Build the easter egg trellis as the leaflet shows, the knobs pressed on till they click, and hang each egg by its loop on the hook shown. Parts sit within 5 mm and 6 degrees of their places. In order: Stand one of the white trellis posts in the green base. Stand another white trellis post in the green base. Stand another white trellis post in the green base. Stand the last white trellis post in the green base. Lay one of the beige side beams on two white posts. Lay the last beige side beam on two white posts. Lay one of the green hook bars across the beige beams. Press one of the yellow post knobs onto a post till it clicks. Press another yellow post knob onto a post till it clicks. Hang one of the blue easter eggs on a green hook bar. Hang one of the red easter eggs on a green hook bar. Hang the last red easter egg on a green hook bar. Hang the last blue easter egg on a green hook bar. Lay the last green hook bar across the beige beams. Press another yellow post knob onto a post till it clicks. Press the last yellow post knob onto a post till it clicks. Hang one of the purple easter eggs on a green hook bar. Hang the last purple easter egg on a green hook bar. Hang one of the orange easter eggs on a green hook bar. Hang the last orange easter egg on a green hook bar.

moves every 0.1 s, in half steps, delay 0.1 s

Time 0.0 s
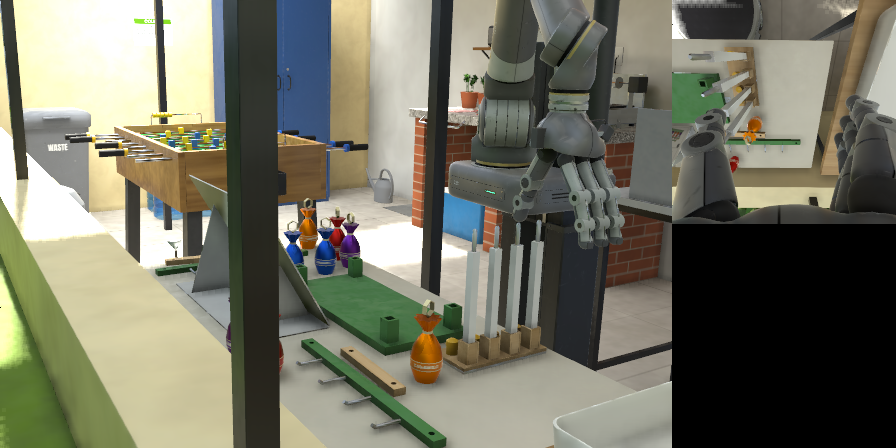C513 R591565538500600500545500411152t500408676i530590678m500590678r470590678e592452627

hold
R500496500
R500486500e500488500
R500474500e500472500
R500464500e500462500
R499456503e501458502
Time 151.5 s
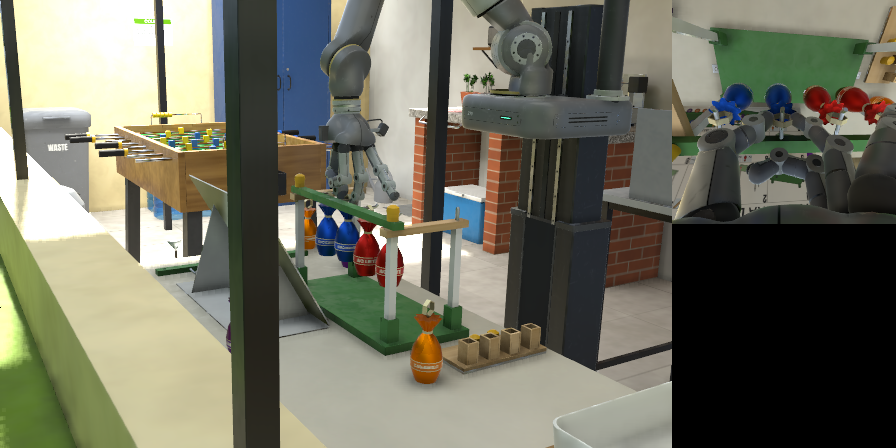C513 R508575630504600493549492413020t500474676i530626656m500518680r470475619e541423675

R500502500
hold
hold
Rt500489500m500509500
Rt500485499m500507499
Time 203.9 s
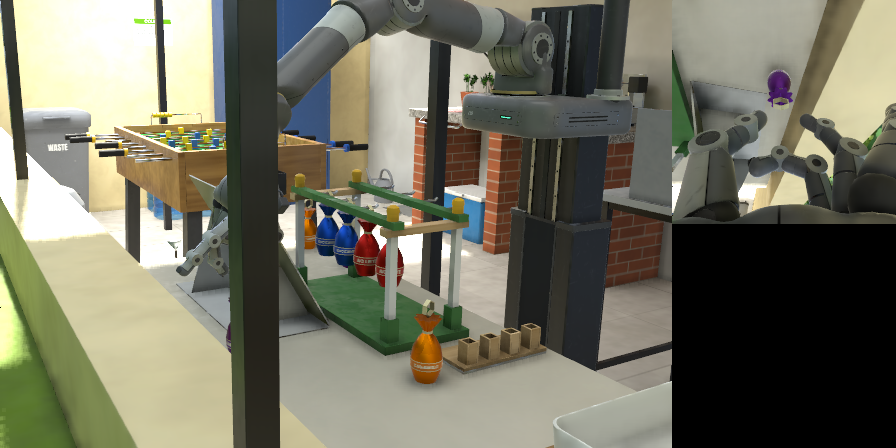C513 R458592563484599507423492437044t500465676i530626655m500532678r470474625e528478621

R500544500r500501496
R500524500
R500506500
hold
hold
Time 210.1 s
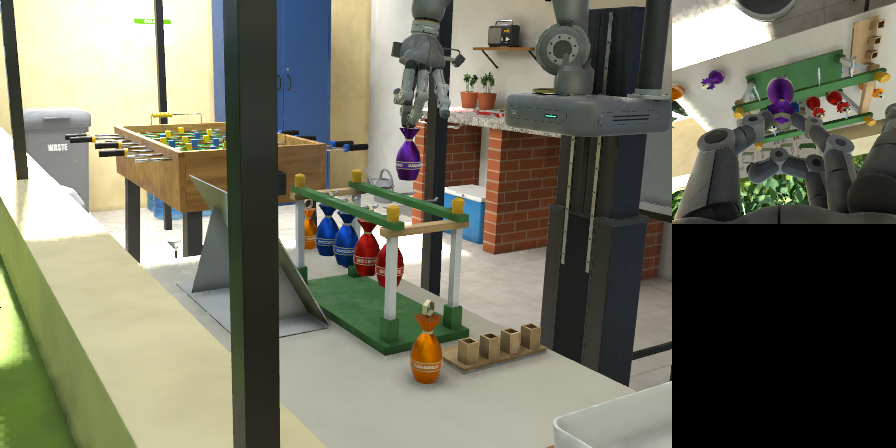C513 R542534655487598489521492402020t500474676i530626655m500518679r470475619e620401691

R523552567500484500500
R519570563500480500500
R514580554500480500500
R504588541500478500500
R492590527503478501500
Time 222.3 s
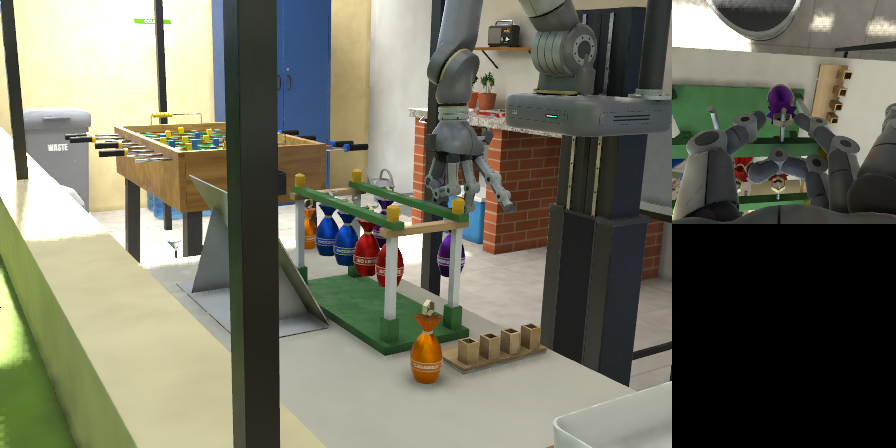C513 R560576611504600493549492413039t500462676i530626655m500525679r470475619e581422660

Rt500503500
Rt500504501
hold
Rt500502500
hold
hold
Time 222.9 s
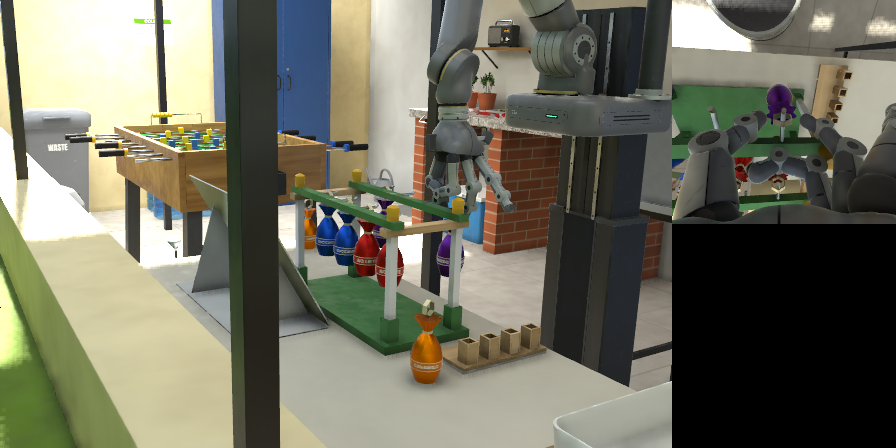C513 R560576611504600493549492413044t500464676i530626655m500532678r470475619e581422660

R500478500
R499452498500502500500
R498434492
R495428482500506500500
R486432453502516499500
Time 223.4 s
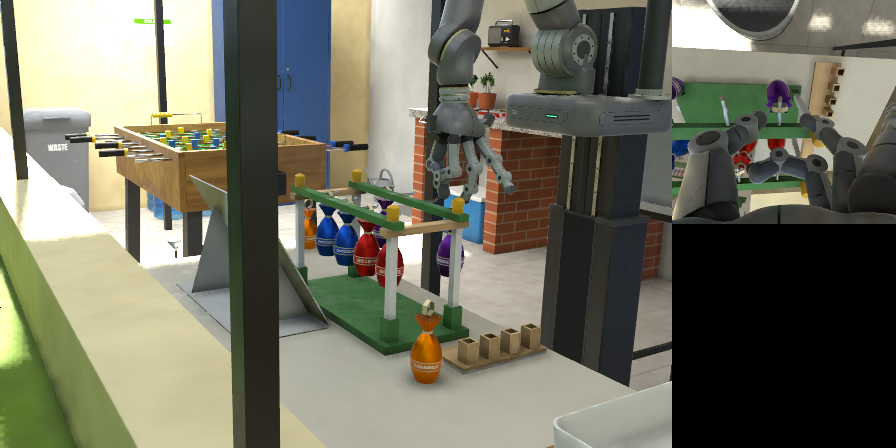C513 R560564610504600493547492412044t500465676i530626655m500532678r470475619e586417665

R476442424502528499500
R472466404500538500500
R469488398500546500500
R469508398500548500500
R468520401500548500500e491546421
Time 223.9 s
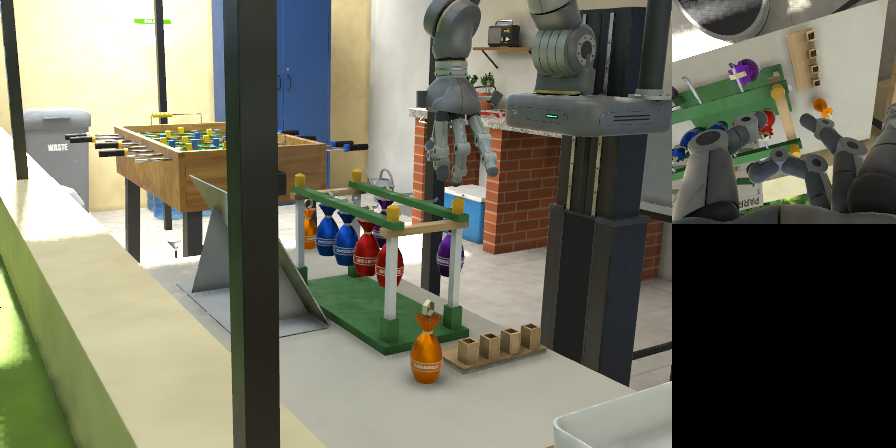C513 R553554587502600493515493401044t500465676i530626655m500532678r470475619e590418657

R469534403498548501500
R471544406496546502500
R474556411499546503500
R474564416499548503500
R477574421496548502500
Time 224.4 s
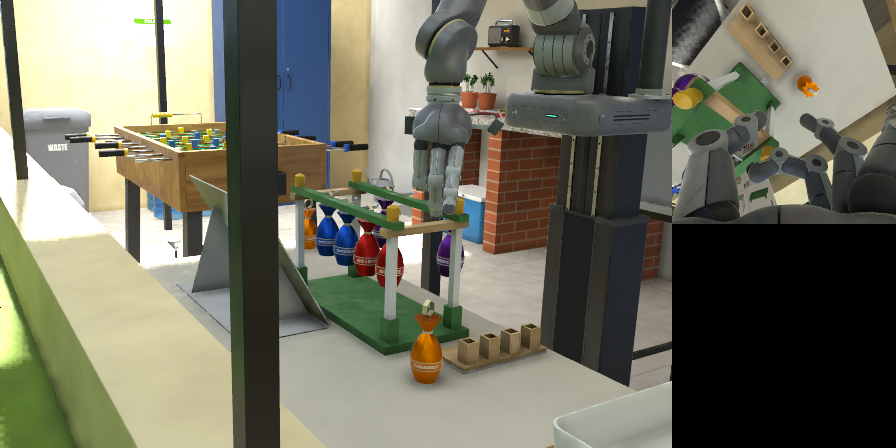C513 R545566561499600494470494405044t500465676i530626655m500532678r470475619e587435635

R479578429496544502500
R482580439497534504500
R485576449497524504500
R491562466498514501500
R494544485
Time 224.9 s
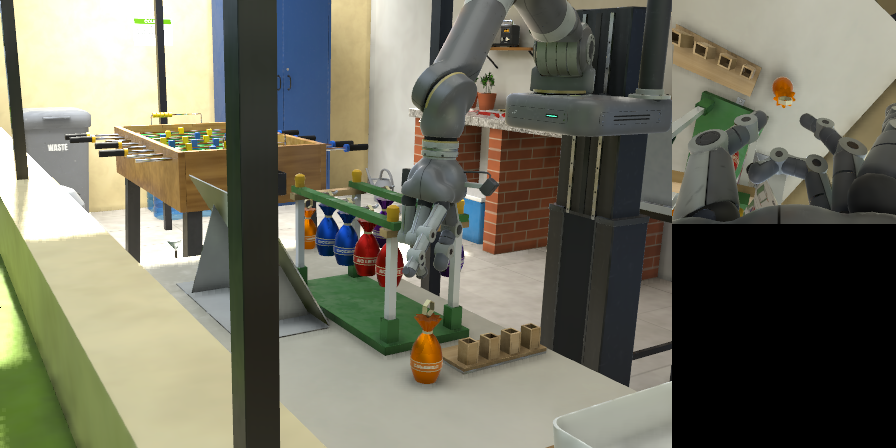C513 R541586543496600495440493420044t500465676i530626655m500532678r470475619e586459617

R496522497
R498506501
hold
hold
R498524501
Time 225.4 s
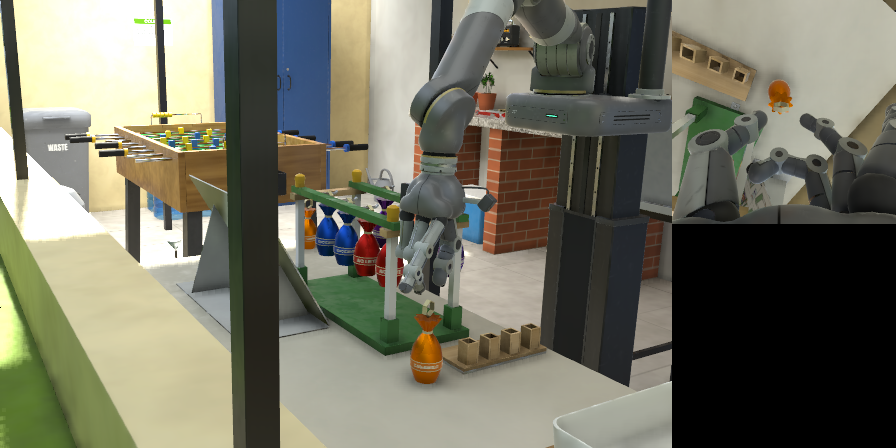C513 R540590542496600494439493421044t500465676i530626655m500532678r470475619e585464615

R499548503
R499556503
R500544500
R501524502
R500506500
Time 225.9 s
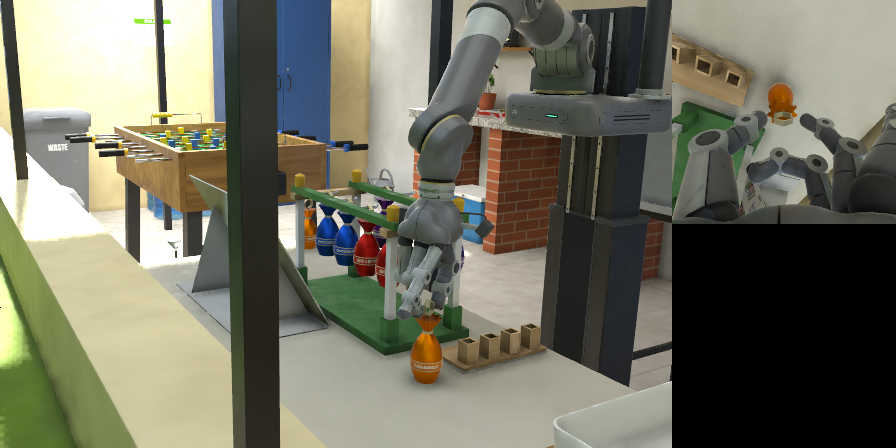C513 R540602542496600494439493421044t500465676i530626655m500532678r470475619e584472613

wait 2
Rt500510500m500493501
hold
Rm500492501
Rm500490499
Rm500490499
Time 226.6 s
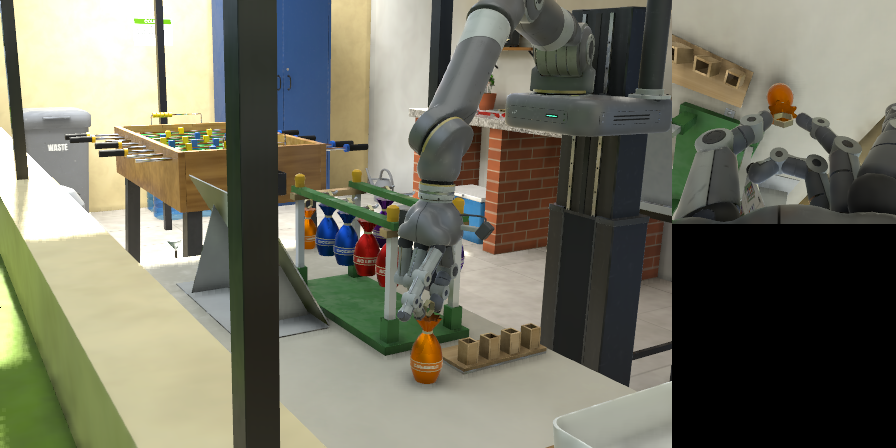C513 R540602542496600494439492421028t500474676i530626655m500525680r470475619e584472613

Rm500491499
Rt500502500m500489498
Rt500503500m500488497
Rt500505500m500487496
Rt500508499m500486495
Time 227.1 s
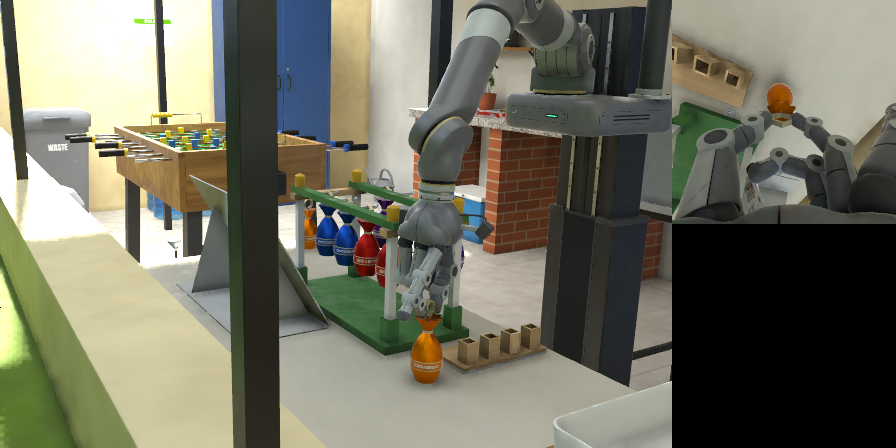C513 R540602542496600494439492421021t500473677i530626655m500518679r470475619e584472613

Rt500510497m500486494
Rt500512496
R500498500
R503478501
R508454507
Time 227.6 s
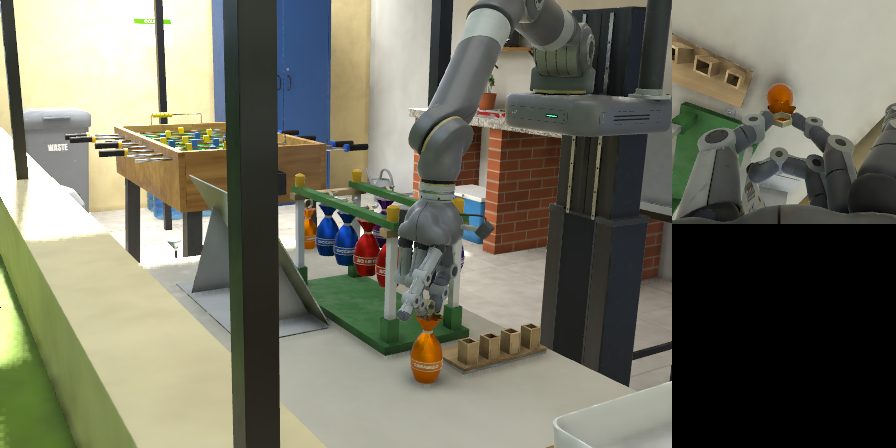C513 R540601543496600494439493421020t500474676i530626655m500518679r470475619e584472613

R528432521499494503500
R546422539501488502500
R557424553502480499500
R561434565502472499500
R560446572502468499500
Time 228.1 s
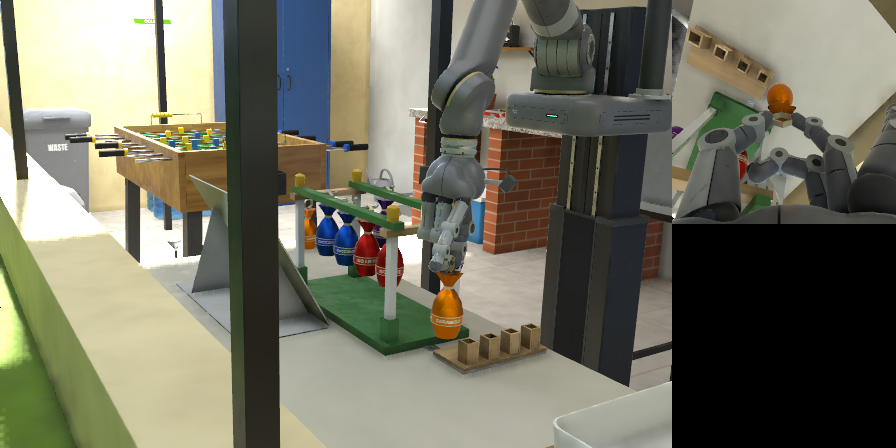C513 R551583552495600492450491414020t500474676i530626655m500518679r470475619e589451620

R563452577502466499500
R561460583502464499500
R557466587502464499500
R555472591504466498500
R552476595504464498500
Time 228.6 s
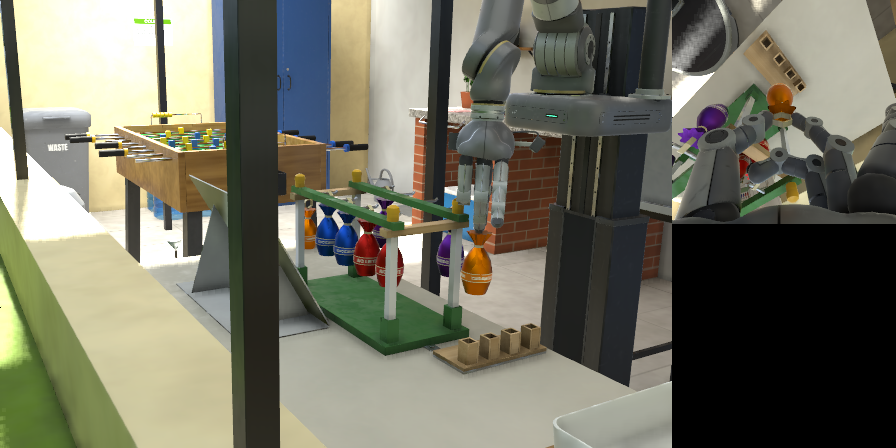C513 R567571574497600491481491402020t500474676i530626655m500518679r470475619e595428636

R547482598502464499500
R541484600502464499500
R534488604501464497500
R524492606501466497500
R507498608502466499500
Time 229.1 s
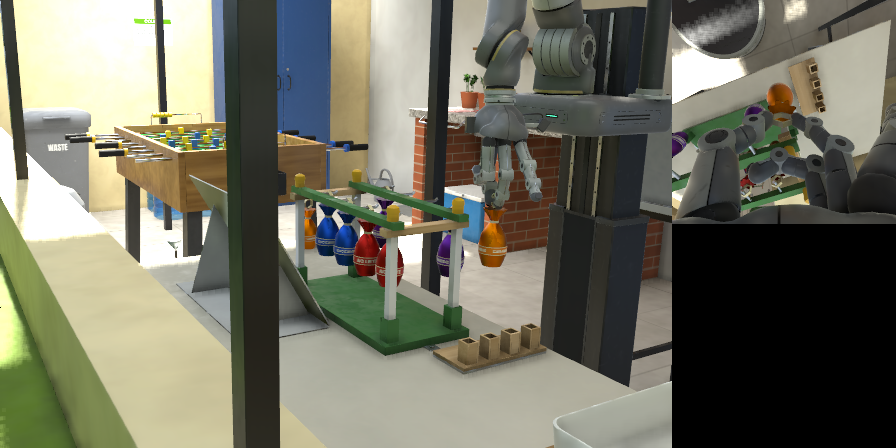C513 R579566602500600490515491402020t500474676i530626655m500518679r470475619e598415655

R488502607502464499500
R466508601504468498500
R447514591502472499500
R436520574502478499500
R431524556502486499500
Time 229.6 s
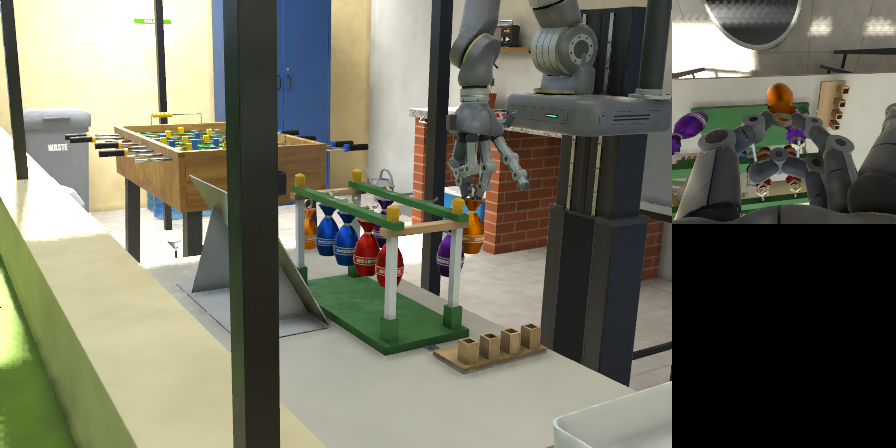C513 R571568629503600492544491411020t500474676i530626655m500518679r470475619e592411673

R442522532
R460518510
R480510502501500502500
hold
hold
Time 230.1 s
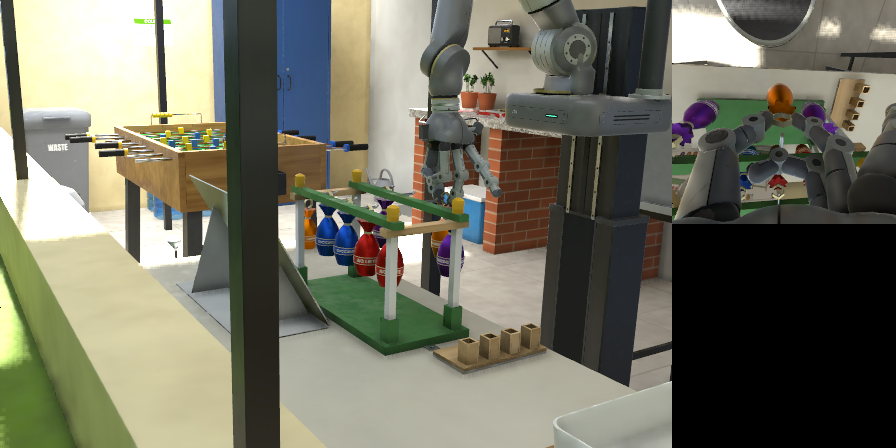C513 R560573635504600492548491413020t500474676i530626655m500518679r470475619e582416677

hold
R488498491
R477496483
R469496481
R467500482
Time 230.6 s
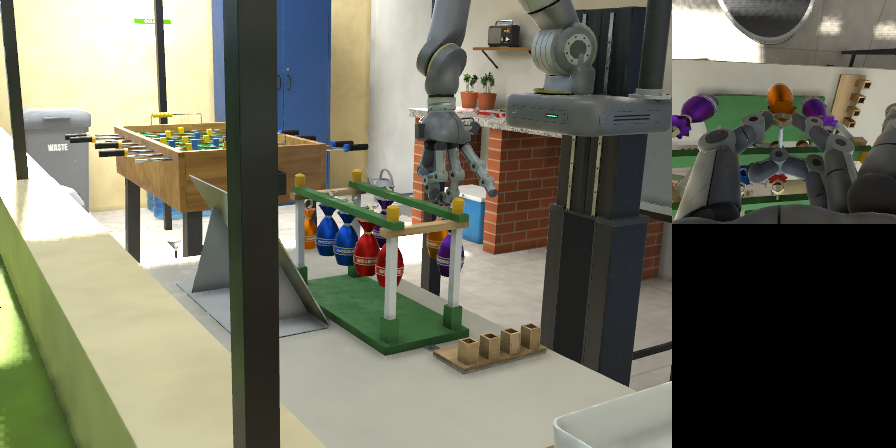C513 R556573633504600492548492413020t500474676i530626655m500518679r470475619e581417677

R471504484
R477508487
R486512492
R496514497
hold
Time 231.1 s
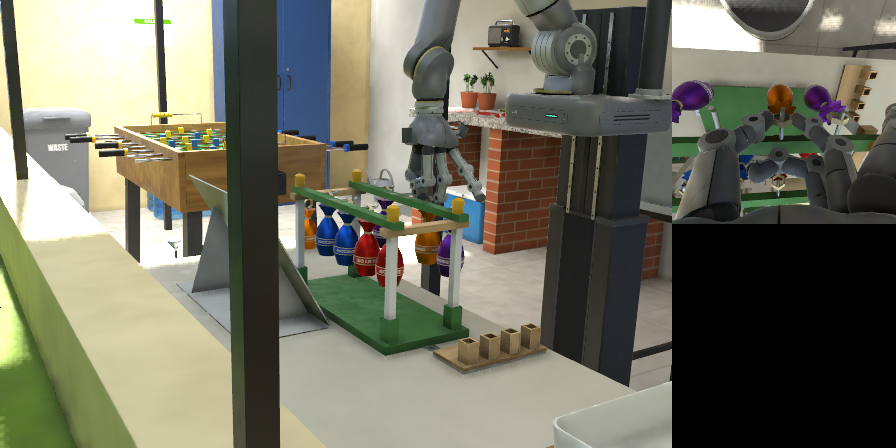C513 R550575630504600493548492413020t500474676i530626655m500518679r470475619e577420675

R500502500
hold
hold
Rt500489500m500509500
Rt500485499m500507499
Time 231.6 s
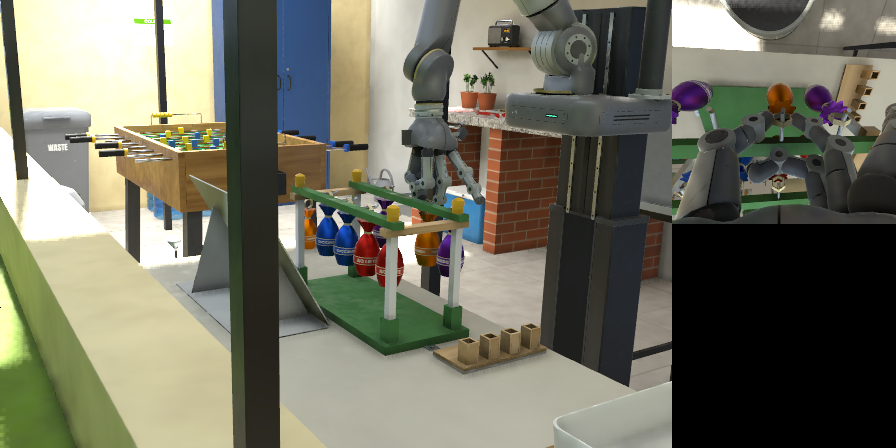C513 R550576630504600492548492413021t500474676i530626655m500518679r470475619e576421674

hold
Rt500491499m500509499
Rt500499500m500509500
Rt500504500m500507500
Rm500503500
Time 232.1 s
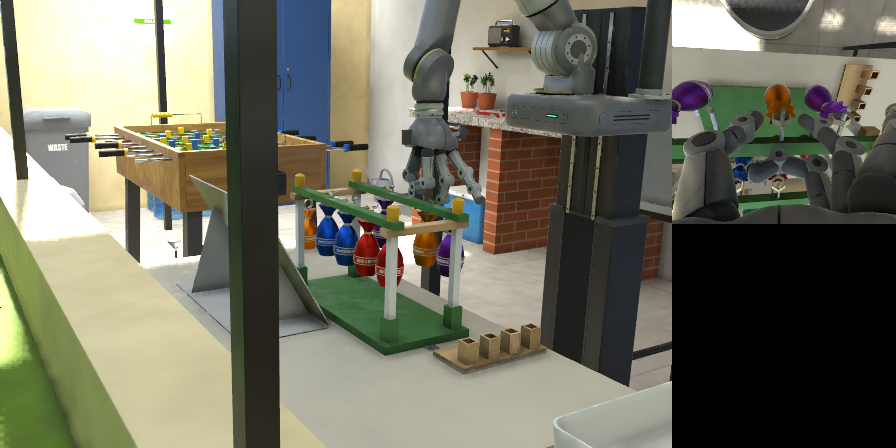C513 R550576630504600492548492413047t500461676i530626655m500531678r470475619e576421674

hold
hold
hold
R500478500
R499454503
R494446517t500501500
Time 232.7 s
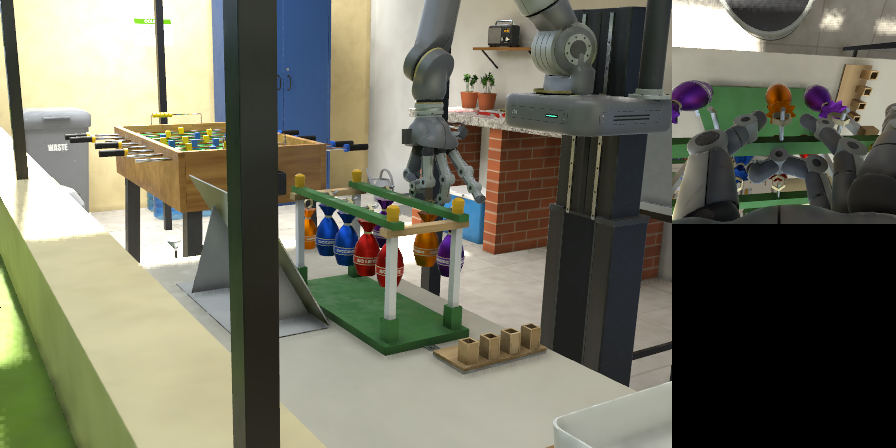C513 R550574629504600492548491413044t500464676i530626655m500532678r470475619e577420675

R483452536502502499500
R468466563502506499500
R458478585499512498500
R453486597499520498500
R451490598500524500500
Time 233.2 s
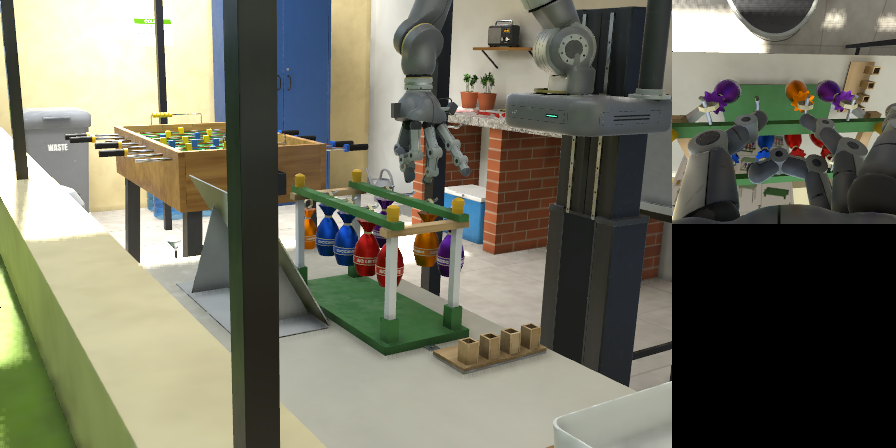C513 R544562643503600492544492410044t500465676i530626655m500532678r470475619e584413687

R452492595502530499500
R453494597502534499500
R453494597501534502500
R453496597501534502500
R453496597502534499500
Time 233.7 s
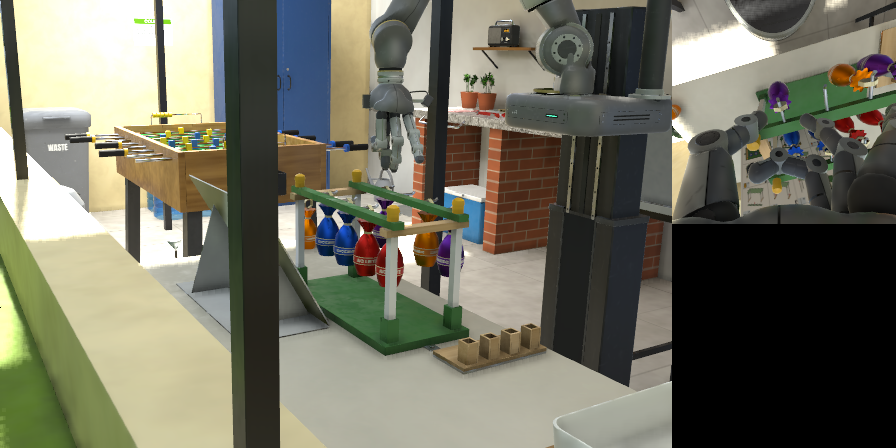C513 R530560670501600491516491402044t500465676i530626655m500532678r470475619e585413698

R452496595502534499500
R452500595500534500500
R452506595501534502500
R450520591501534502500
R449534585502536499500
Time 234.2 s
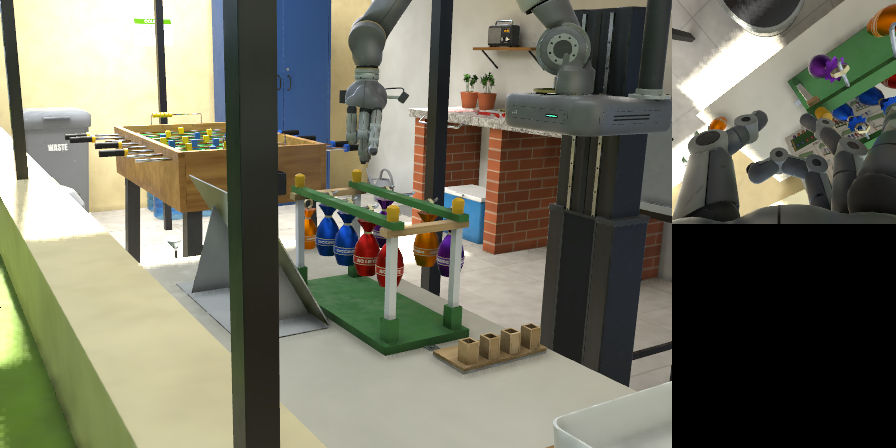C513 R517560697499600491483491402044t500465676i530626655m500532678r470475619e582416708

R447542586502536499500
R448542583501534502500
R450540584501534502500
R449538585501534502500
R449538585501534502500
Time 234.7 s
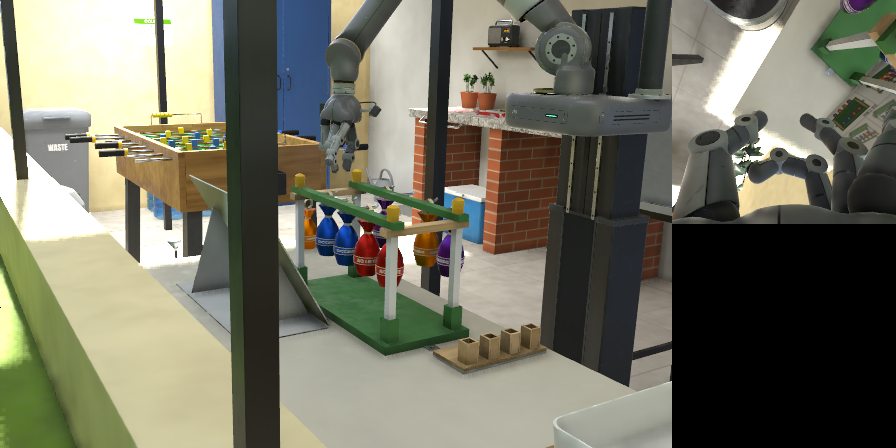C513 R502571721497600492451492413044t500465676i530626655m500532678r470475619e569428717

R449540585501532502500
R450540587501528502500
R450542584501524502500
R454542578501518502500
R459542571501512502500
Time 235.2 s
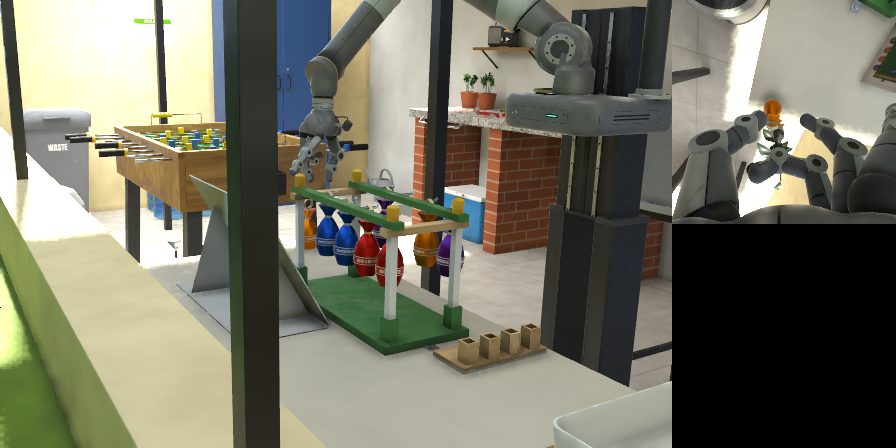C513 R488582745495600493428492431044t500465676i530626655m500532678r470475619e559445727

R470536549
R483528527
R492514511502500504500
hold
hold
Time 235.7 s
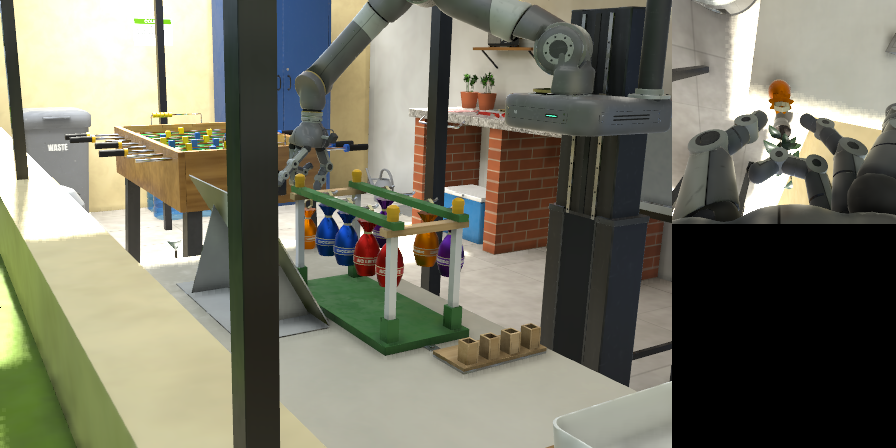C513 R481591757494600494424492435044t500465676i530626655m500532678r470475619e554458733

hold
hold
R501526497
R501550497
R499554498
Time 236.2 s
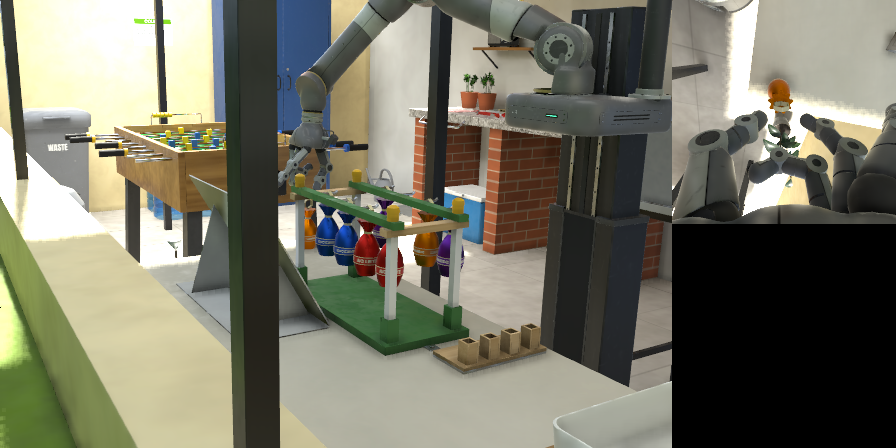C513 R481593757494600494424492435044t500465676i530626655m500532678r470475619e554459733

R500542500
R502524499
hold
hold
hold
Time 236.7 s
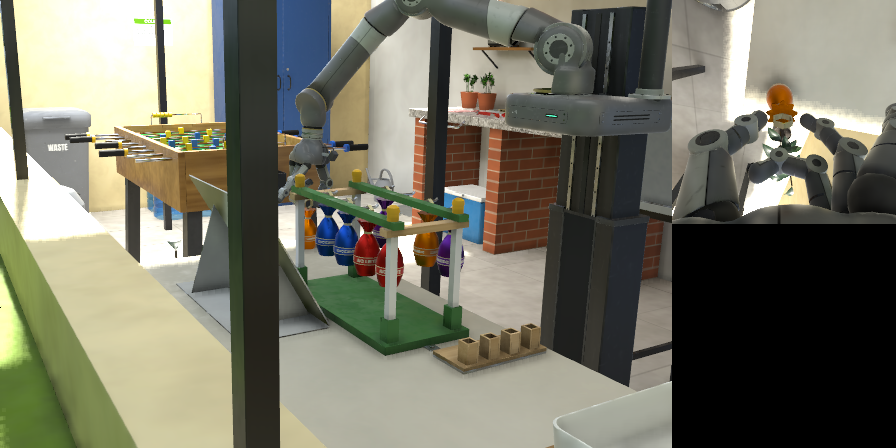C513 R481602756494600494424492435044t500465676i530626655m500532678r470475619e552465734

Rt500510500m500493501
hold
Rm500492501
Rm500491500
Rm500490499
Rm500491499
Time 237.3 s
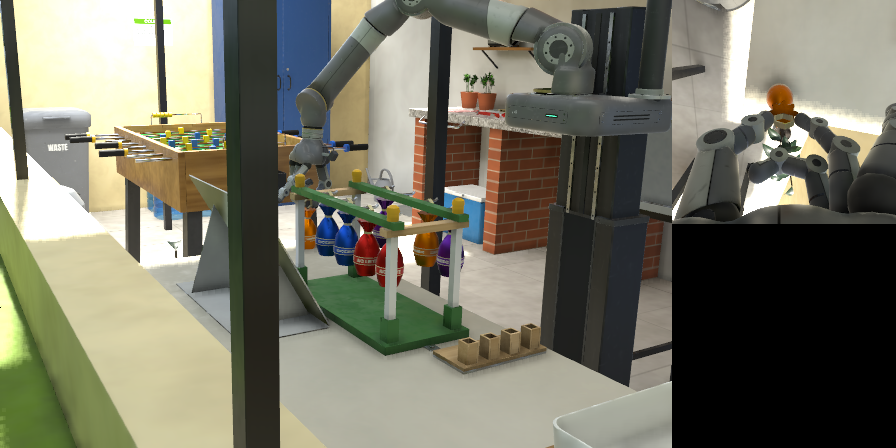C513 R481602756494600494424492435026t500474676i530626655m500524679r470475619e552465734

Rm500489498
Rt500503500m500488497
Rt500505500m500487496
Rt500507500m500486495
Rt500510498m500486494
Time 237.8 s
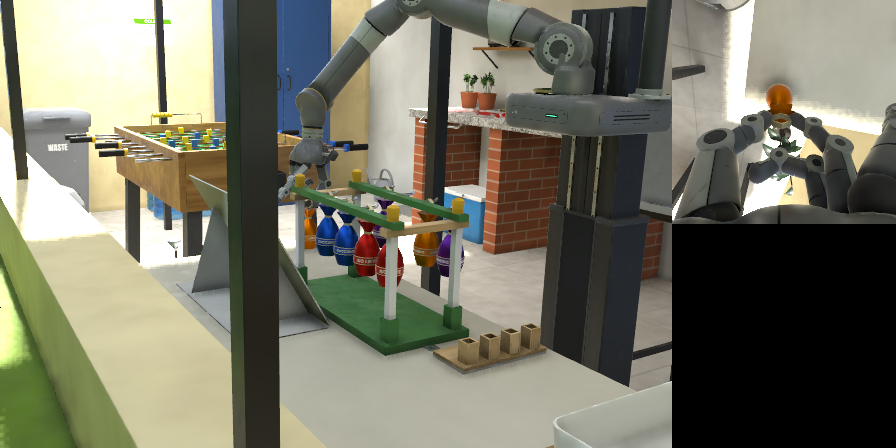C513 R481602756494600494424492435021t500473677i530626655m500517679r470475619e552465734

Rt500512497
R502498499
R505482493
R515464482500498500500
R539454463500494500500
R562454443500488500500
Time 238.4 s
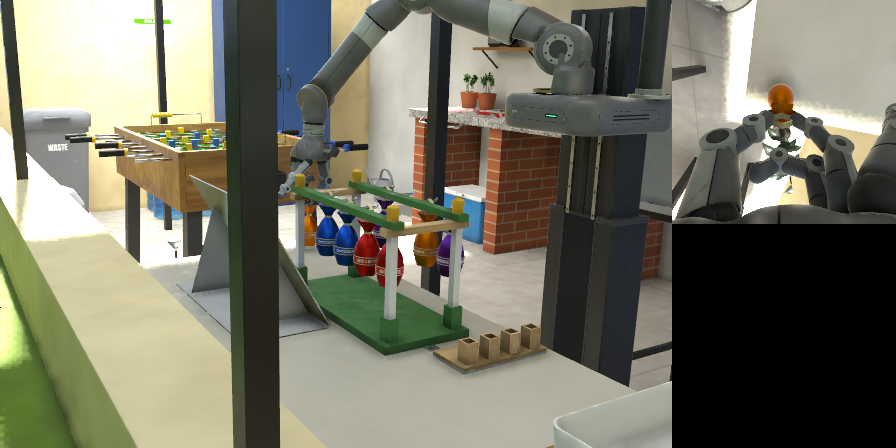C513 R483598754494600495425492434020t500474677i530626655m500518679r470475619e553460733

R573456433499480498500e533418468
R575458429501474497500e536426469
R575462429501468497500e539432476
R575464429499462498500e540438478
R575466429499460498500
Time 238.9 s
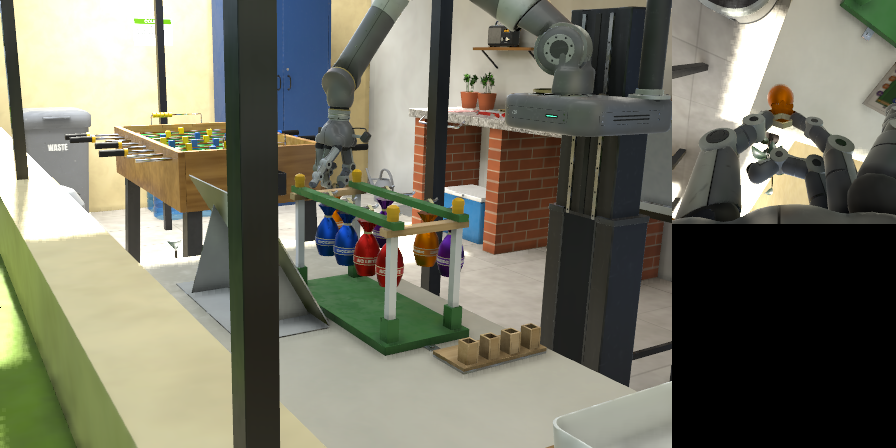C513 R502586736495600494440492420020t500474677i530626655m500518679r470475619e563439725

R577468428499462498500
R577468428499462498500
R574468427499462498500
R574468427499462498500
R576470426499462498500
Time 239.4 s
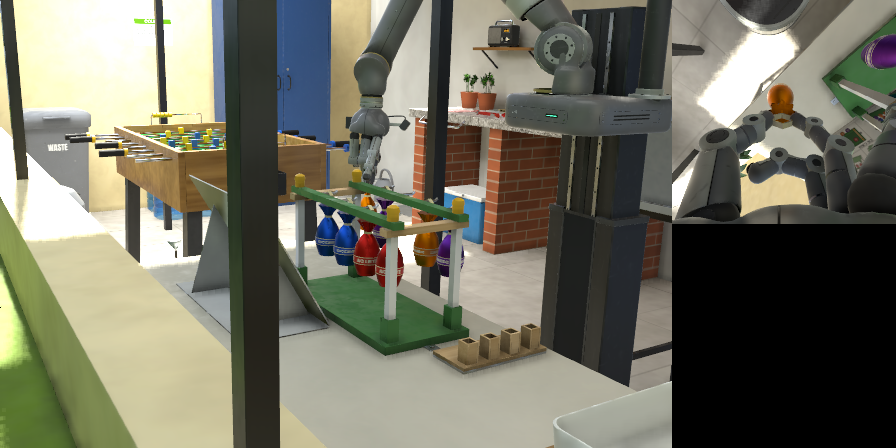C513 R523577716497600493473492404020t500474677i530626655m500518679r470475619e576423718

R576470426499462498500
R575472425499462498500
R572474424499462498500
R568478420501462497500
R555486408501462497500
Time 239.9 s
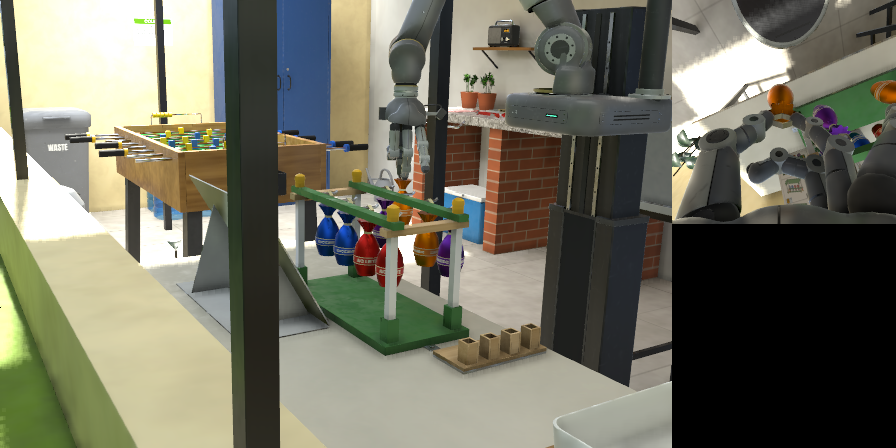C513 R545569696500600492510492401020t500474677i530626655m500518679r470475619e589412709

R541494400499464498500
R525500395499466498500
R513506395499470498500
R498516401497478499500
R482524414497486499500
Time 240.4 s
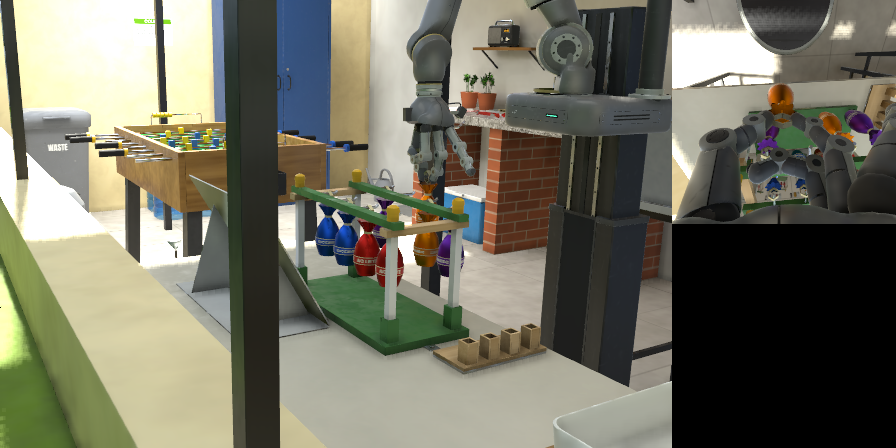C513 R555568668503600494543493410020t500474677i530626655m500518679r470475619e589410696

R474524441
R476522470
R487512489
hold
hold
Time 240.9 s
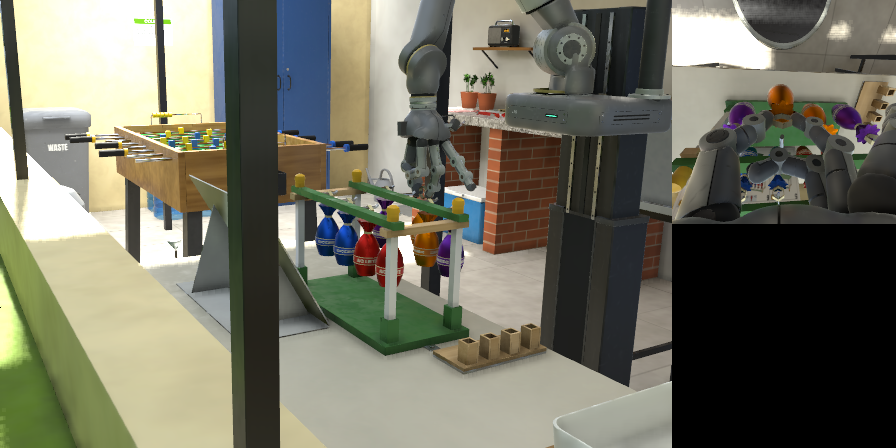C513 R550574654504600494548492413020t500474677i530626655m500518679r470475619e579416689

hold
R486498492
R475496484
R469496481500498500500
R467500482
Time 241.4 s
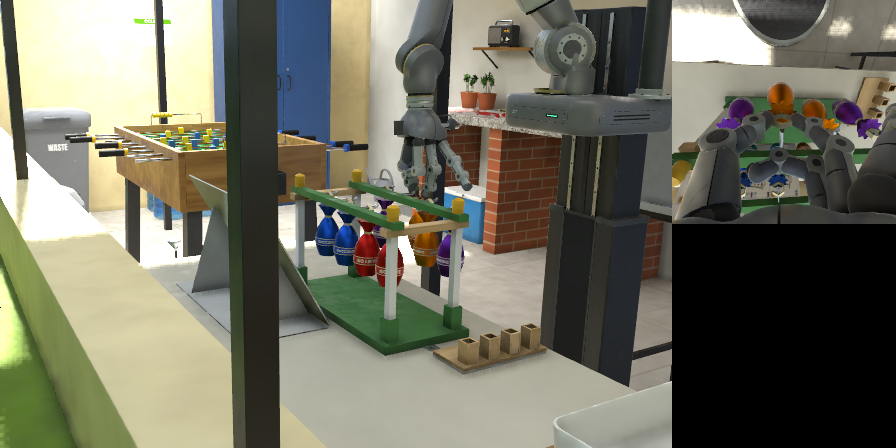C513 R547573652504600493548492413020t500474677i530626655m500518679r470475619e579417688

R471504484
R477508487
R487512493
R496514497
hold
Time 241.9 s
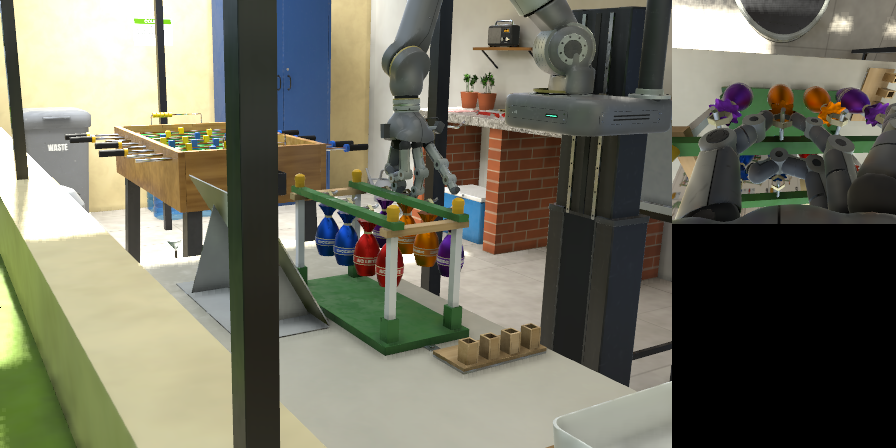C513 R540575648504600493549492413020t500474677i530626655m500518679r470475619e574420687

R500502500
hold
hold
Rt500485499m500508499
Rt500487499m500506499
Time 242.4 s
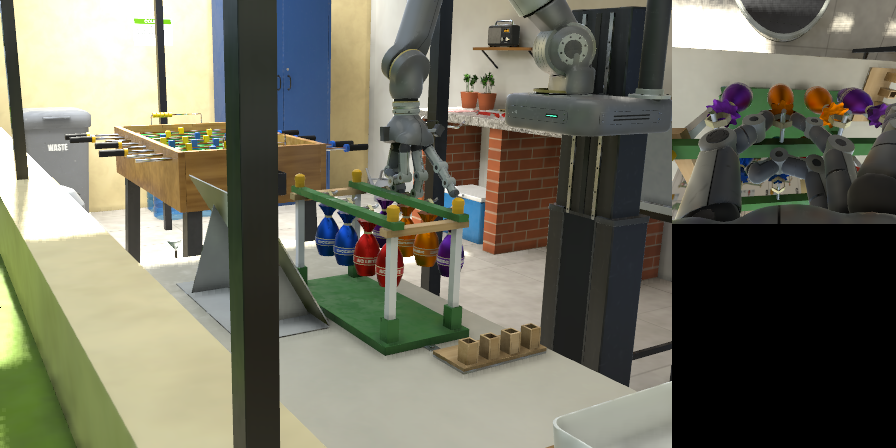C513 R540576648504600493549492413021t500474677i530626655m500518679r470475619e573421686

Rt500488498m500506499
R500500500t500491499m500510500
Rt500499500
Rt500503500
Rm500503500
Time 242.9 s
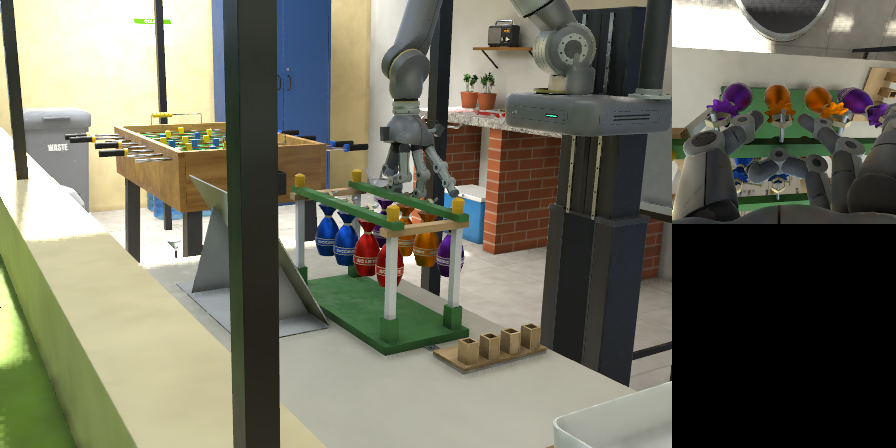C513 R540576648504600493549492413046t500461676i530626655m500530678r470475619e573421686

hold
Rt500502500
hold
hold
hold
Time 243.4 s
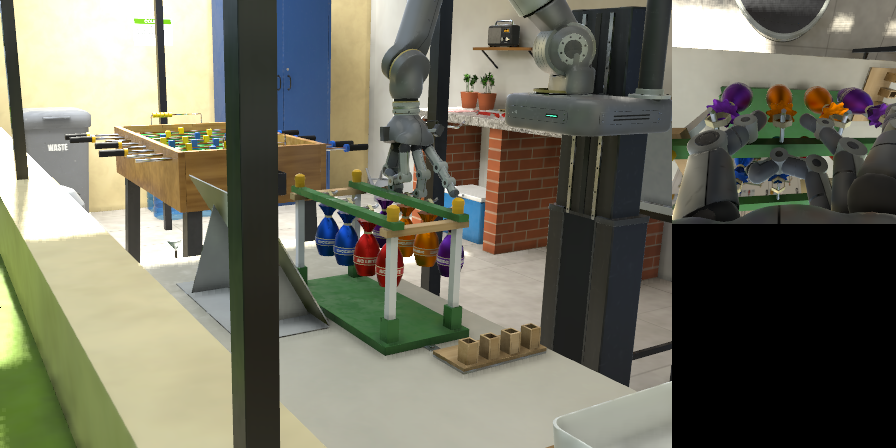C513 R540576648504600493549492413044t500464676i530626655m500532678r470475619e573421686

R500478500
R500452500
R504432503
R509422504
R510414506
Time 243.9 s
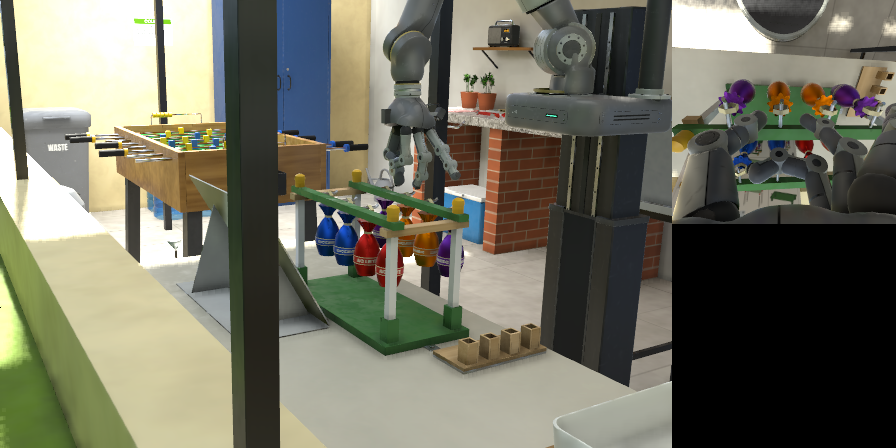C513 R541564648504600493549492413044t500465676i530626655m500532678r470475619e580416689

R513408507
R514406508
R513414507
R509434504
R505456504
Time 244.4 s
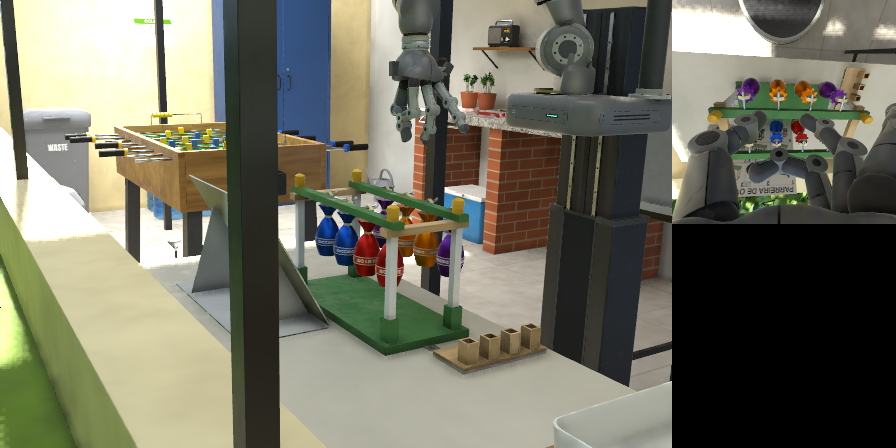C513 R544540650503600493549492413044t500465676i530626655m500532678r470475619e603405692

R503478501
hold
R500500500
hold
hold
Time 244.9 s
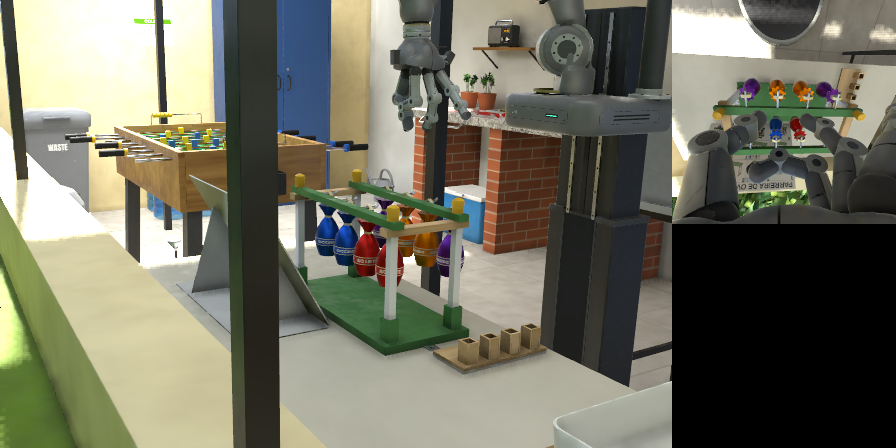C513 R545536650504600493549492413044t500465676i530626655m500532678r470475619e608403692

hold
hold
hold
hold
hold
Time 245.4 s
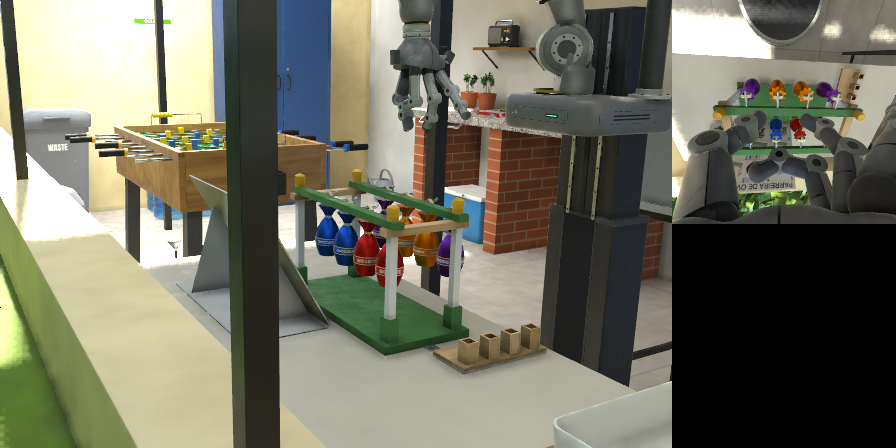C513 R545536650504600493549492413044t500465676i530626655m500532678r470475619e608403692

hold
hold
hold
hold
hold
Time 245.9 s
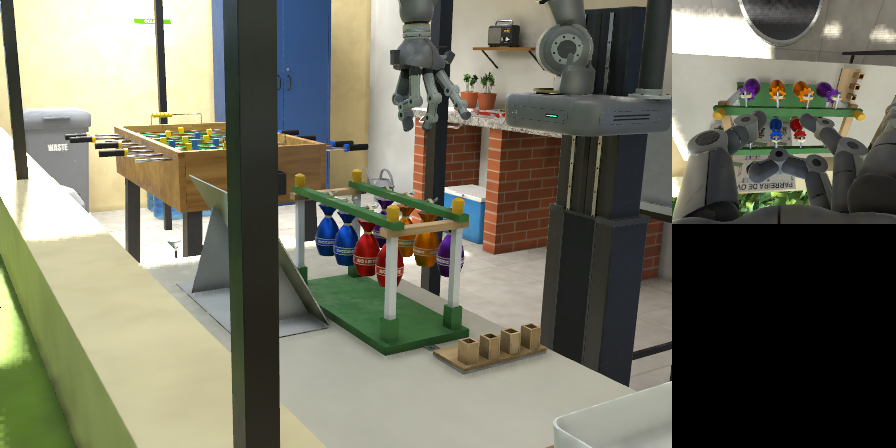C513 R545536651504600493549492413044t500465676i530626655m500532678r470475619e608403692

done
